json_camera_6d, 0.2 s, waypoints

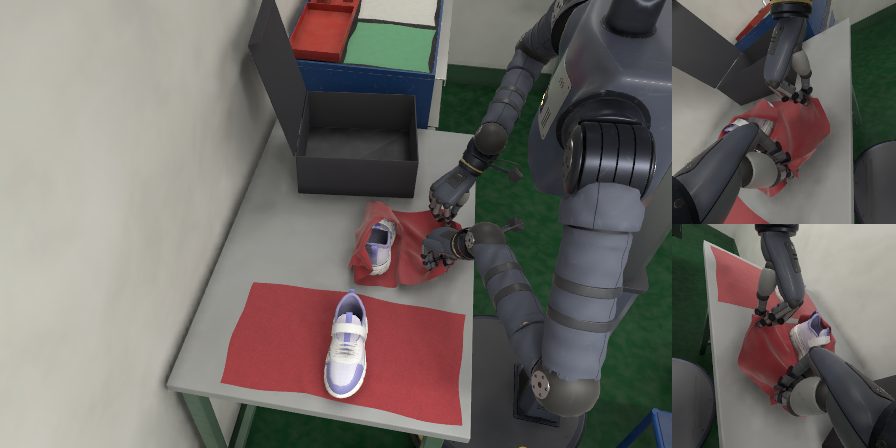R 272 -9 1366, -2 68 73, -82 41 -40, 0, tips 14 41 124, 21 50 126, 2 48 125, -13 47 122, -27 49 109. L 244 88 1272, -1 67 75, 49 65 -58, 0, tips 14 -40 126, 22 -51 126, 6 -49 126, -12 -47 121, -28 -49 110. Base. Camera 1055, 0 -68 -74
{"right": {"position": [0.272, -0.009, 1.366], "rotation": [0.573, 0.606, -0.551, -0.819, 0.411, -0.400], "gripper": 0.000, "thumb": [0.014, 0.041, 0.124], "index": [0.021, 0.050, 0.126], "middle": [0.002, 0.048, 0.125], "ring": [-0.013, 0.047, 0.122], "little": [-0.027, 0.049, 0.109]}, "left": {"position": [0.244, 0.088, 1.272], "rotation": [0.874, -0.358, 0.329, 0.486, 0.654, -0.579], "gripper": 0.000, "thumb": [0.014, -0.040, 0.126], "index": [0.022, -0.051, 0.126], "middle": [0.006, -0.049, 0.126], "ring": [-0.012, -0.047, 0.121], "little": [-0.028, -0.049, 0.110]}, "base": [0.000, 0.000, 0.000]}

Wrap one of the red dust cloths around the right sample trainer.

{"right": {"position": [0.264, -0.024, 1.351], "rotation": [0.574, 0.605, -0.552, -0.818, 0.401, -0.412], "gripper": 0.000, "thumb": [0.020, 0.077, 0.105], "index": [0.019, 0.028, 0.115], "middle": [0.005, 0.039, 0.120], "ring": [-0.013, 0.048, 0.122], "little": [-0.028, 0.050, 0.109]}, "left": {"position": [0.234, 0.070, 1.254], "rotation": [0.877, -0.354, 0.325, 0.481, 0.667, -0.569], "gripper": 0.000, "thumb": [0.020, -0.080, 0.105], "index": [0.018, -0.029, 0.115], "middle": [0.005, -0.037, 0.119], "ring": [-0.012, -0.047, 0.121], "little": [-0.027, -0.049, 0.110]}, "base": [0.000, 0.000, 0.000]}
